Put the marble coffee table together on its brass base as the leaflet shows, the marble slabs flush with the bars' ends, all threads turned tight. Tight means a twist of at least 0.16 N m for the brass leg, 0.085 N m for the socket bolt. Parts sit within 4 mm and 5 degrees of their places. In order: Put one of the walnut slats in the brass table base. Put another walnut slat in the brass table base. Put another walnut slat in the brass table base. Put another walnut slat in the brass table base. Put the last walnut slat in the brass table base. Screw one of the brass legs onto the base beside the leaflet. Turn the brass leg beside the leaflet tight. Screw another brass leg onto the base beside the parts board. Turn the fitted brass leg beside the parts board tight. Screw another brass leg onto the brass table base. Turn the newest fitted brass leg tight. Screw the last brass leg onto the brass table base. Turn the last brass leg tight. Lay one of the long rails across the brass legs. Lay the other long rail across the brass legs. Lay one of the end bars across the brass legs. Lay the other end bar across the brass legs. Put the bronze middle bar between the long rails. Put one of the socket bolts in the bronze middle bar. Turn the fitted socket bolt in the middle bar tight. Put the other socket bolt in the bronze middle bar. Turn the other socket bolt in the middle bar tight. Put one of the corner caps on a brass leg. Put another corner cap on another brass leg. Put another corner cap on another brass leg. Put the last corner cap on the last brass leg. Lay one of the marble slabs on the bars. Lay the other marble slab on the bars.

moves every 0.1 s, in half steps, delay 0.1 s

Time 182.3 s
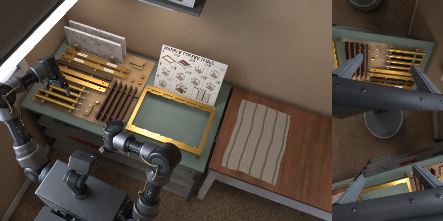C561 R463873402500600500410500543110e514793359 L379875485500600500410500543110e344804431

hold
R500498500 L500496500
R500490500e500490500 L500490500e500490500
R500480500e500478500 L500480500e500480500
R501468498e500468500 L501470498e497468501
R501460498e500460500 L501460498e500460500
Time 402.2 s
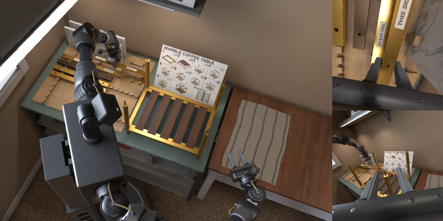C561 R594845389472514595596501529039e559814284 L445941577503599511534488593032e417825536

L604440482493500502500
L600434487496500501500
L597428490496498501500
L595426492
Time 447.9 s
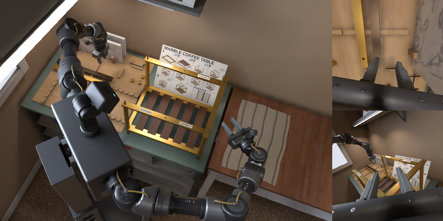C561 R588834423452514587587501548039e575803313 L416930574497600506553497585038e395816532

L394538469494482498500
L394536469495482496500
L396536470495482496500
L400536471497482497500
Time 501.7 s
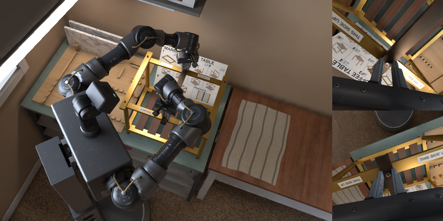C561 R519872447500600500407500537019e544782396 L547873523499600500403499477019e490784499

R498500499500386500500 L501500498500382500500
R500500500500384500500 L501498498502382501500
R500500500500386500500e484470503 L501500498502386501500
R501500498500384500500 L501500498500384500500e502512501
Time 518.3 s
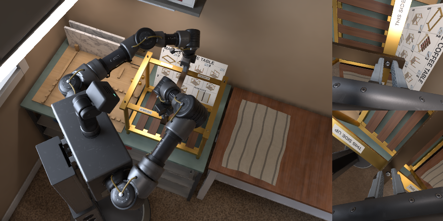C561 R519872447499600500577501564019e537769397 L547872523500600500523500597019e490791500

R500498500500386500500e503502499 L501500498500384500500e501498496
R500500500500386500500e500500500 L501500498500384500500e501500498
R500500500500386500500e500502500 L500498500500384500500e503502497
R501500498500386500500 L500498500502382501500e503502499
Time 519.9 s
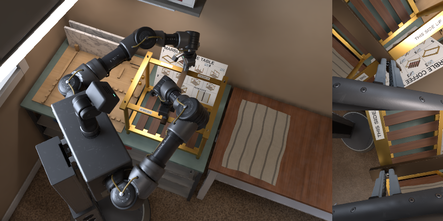C561 R519872448500600500541500591009e539773397 L547872523500600500478499598009e490788500

R501500498500618500500 L500500500500620500500e499504502
R499500497500616500500 L501500498500618500500e502508501
R499500497500614500500 L501500498500616500500
R499500497500616500500 L501500498498618499500e500498500
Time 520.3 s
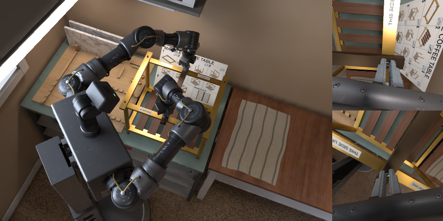C561 R519872448500600500595500532009e543779396 L547872523500600500557500582009e489787501

R499500497500616500500e505510497 L501500498498620499500e503504499
R497500497499616502500e503502499 L501500498500620500500e503508499
R497500497500614500500e498494499 L501500498500618500500e503504499
R498500499500618500500 L501500498500620500500e503504499
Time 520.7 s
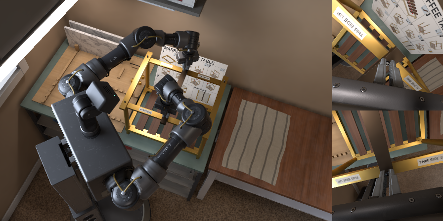C561 R519872448500600500588500453008e544782396 L547872523500600500599500513009e490787500

R498500499500616500500e497496501 L501500498500618500500
R498500499499618502500e500500500 L501500498498618499500e501500498
R498500499500616500500e497492501 L499500497498618499500e501504496
R500500500500618500500 L499500497500620500500e503506499
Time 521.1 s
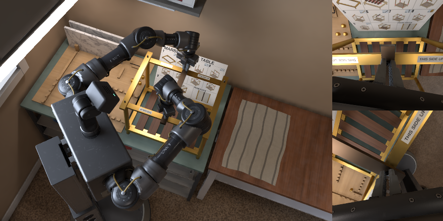C561 R519872447500600500527500404009e544781396 L547872523500600499577500436009e490787500

R500500500500616500500e500500500 L499500497500618500500
R501500498500618500500e500502500 L499500497498618499500e503500497
R499500497500616500500e497496501 L499500497497618501500e503504497
R499500497500616500500e500500500 L498500499500618500500e505508497
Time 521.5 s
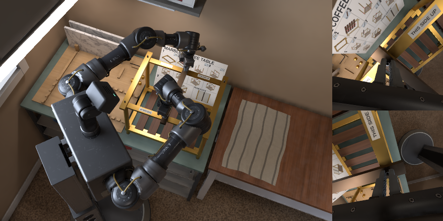C561 R519872448500600500448500414008e544781396 L547872523499600499504500400009e490787500

R499500497500616500500e500498500 L498500499500618500500
R499500497500618500500e500502500 L498500499498618499500e500498500
R499500497500616500500e497498501 L500500500498618499500e503502497
R498500499500616500500e500500500 L500500500500618500500
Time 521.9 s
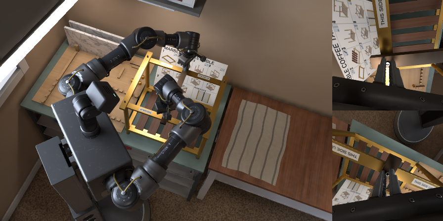C561 R519872447501600500402501479008e544781396 L547873522499600500429499430009e490787500

R498500499500614500500 L500500500500618500500
R498500499500610500500 L500500500500612500500
R498500499500574500500 L500500500499572502500
L500498500500530500500
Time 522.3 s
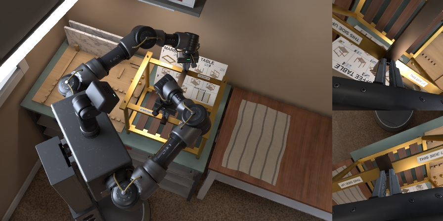C561 R519872447500600499415501552009e545783396 L547873522499600500400499501009e490784499

hold
hold
R500500500500500500514 L500498500500494500510
R500496500 L500498500500484500500
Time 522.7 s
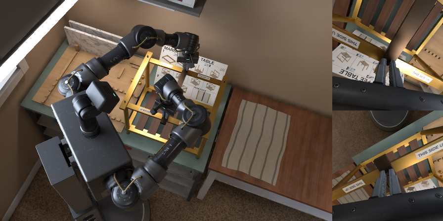C561 R519872447500600499418501557008e545785396 L547873523499600500400499507009e490783499

R500474500e495472496 L500498500500448500500
R504450499501496498526e488438490 L498500499500410500500
R524438491503482490500e492424479 L499500497500388500500
R545440483506466481500e499428470 L498500499502384501500
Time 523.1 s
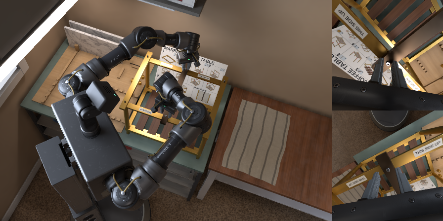C561 R520866447501600500417501556040e544779395 L547873523499600500407499464019e490785499

R568458477506452473500 L501498498502382501500
R580478472508444469500 L501500498500382500500
R580492470506442466500 L501500498500384500500
R577492474507444464500 L500502500500384500500e499508502
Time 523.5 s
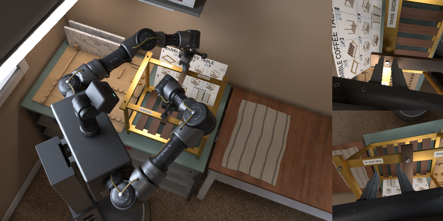C561 R535858442522597510404519520040e546766386 L547872522499600499474499404019e491791500

R575488475507444464500 L501500498502384501500e500500500
R573486472507442464500 L498500499502382501500e497496503
R570486471505444464500 L501500498500382500500e497496503
R570486469506444462500 L500498500500382500500
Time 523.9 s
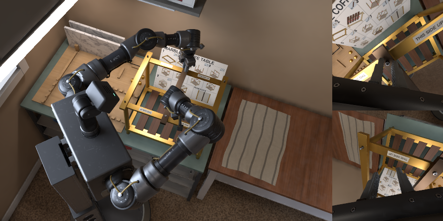C561 R550856436538589526411543483040e552761376 L547873522500600499553500415019e491791500

R568484471506446462500 L500498500502384501500e500502500
R563484471506446462500 L500500500502384501500e497496503
R559484472506446462500 L500500500500384500500e497498503
R556484469504446461500 L500500500500382500500e500500500
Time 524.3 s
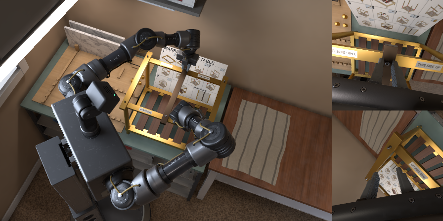C561 R563853431546576546438565456040e561762360 L547872523500600499598500480019e490791500

R554484468504446459500 L500500500500382500500e500500500
R549484469506448460500 L501498498502384501500e497496503
R545484468506450460500 L500498500502386501500
R539484468507452458500 L501500498500390500500e500500500
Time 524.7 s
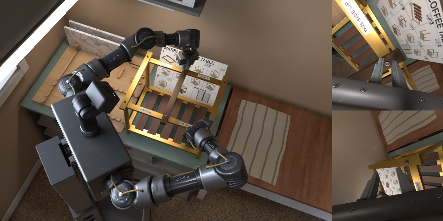C561 R572850425546563563472577443040e570770341 L547872523500600500587500550019e490791500

R535484467507454458500 L499500497500392500500
R533486466507454456500 L496500501500390500500e497496503
R532486466508452454500 L497500501500386500500e500498500
R532486466510452453500 L497500501500384500500e501496498
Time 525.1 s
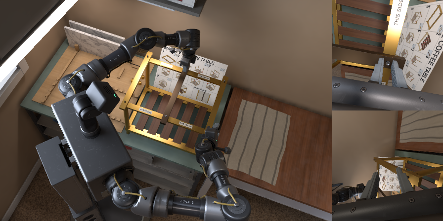C561 R581847417538546580520581444040e573793303 L547872523500600500518500598019e490791501

R530484463511452451500 L501500498500384500500e504500495
R526488462511452451500 L500500500502384501481e504498495
R523490461511454451500 L500500500502412501500
R521494460512454449500 L499500502500454500500
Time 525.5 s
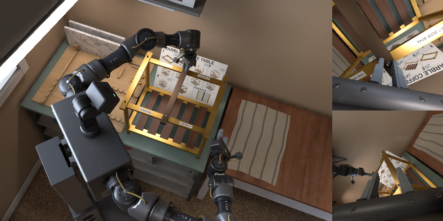C561 R586845411525531591557572460040e568801289 L547872522499600501450499587015e491791500

R519494460512456449500e482512465 L500500500498516499500
R517498457512456449500 L500500500498568499500
R517496457513456450500 L500500500500600500500e490472505
R516500455512456449500 L500500500500610500500
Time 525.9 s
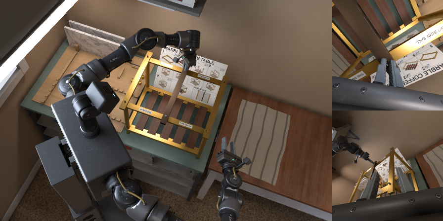C561 R590844402505519598587548487040e564804281 L547872523499600500468499595009e491790500

R516500455512458449500 L500500500500610500500e494490505
R516502455511458451500 L500500500498610499500
R512504460509462457500 L500500500498610499500e499502502
R510502468509468465500 L501500498500610500500
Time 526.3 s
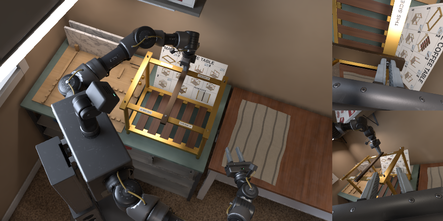C561 R593844392481514597598514517040e564805280 L547873523500600500543500590009e490787501

R504500480507480479500 L501500498500610500500e500502500
R500502492503490490500 L501500498500612500500e503506499
R499500497 L500500500500610500500
L500500500498612499500e500500500
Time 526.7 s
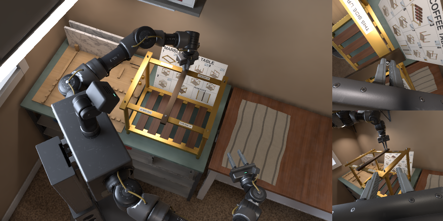C561 R594845389471513595596500529040e565805283 L547873522500600500597500525009e490787500

L500500500498610499500e503502497
L499500502500610500500e503506499
L500500500500612500500
L500500500500612500500e500500500
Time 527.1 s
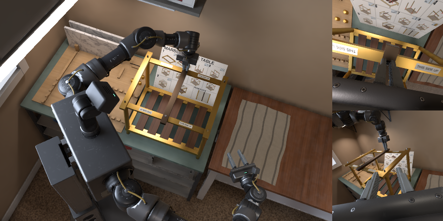C561 R594844389471514595596501529040e565805282 L547873522500600499587500451009e490787500

L501500498500612500500e503506499
L500500500498610499500
L500500500498612499500e500500500
L501500498498612499500
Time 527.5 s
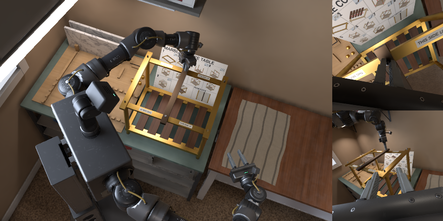C561 R594844389471514595596501529040e565805282 L547873522499600499527500404009e490787500

L500500500500610500500e503502497
L501500498500610500500e503504499
L501500498500612500500e499504502
L498500499498610499500e500500500
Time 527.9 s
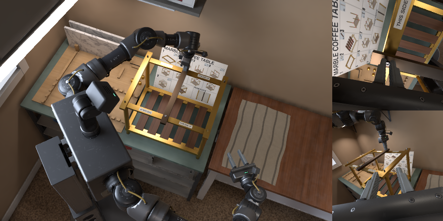C561 R594844389471514595596501529040e565805282 L547873522499600500452500412009e490787500

R500500500 L498500499497610501500e500502500
L498500499497610501500
L500500500500612500500
L500500500500612500500
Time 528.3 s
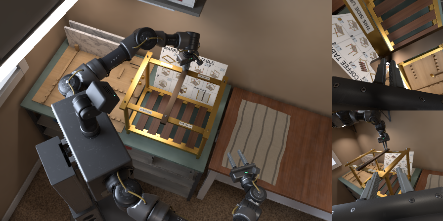C561 R594844389471514595596501529040e565805283 L547873522499600500408499461009e491787499

L500498500500580500500
L500498500500538500500
hold
hold
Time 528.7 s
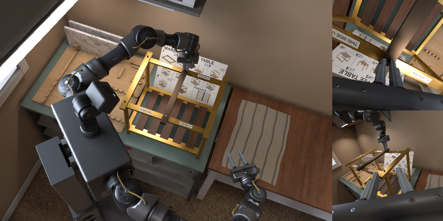C561 R594845389471514595596501529040e565805283 L547873522499600500400499507009e490783499

hold
L499498502500500500512
hold
hold
hold
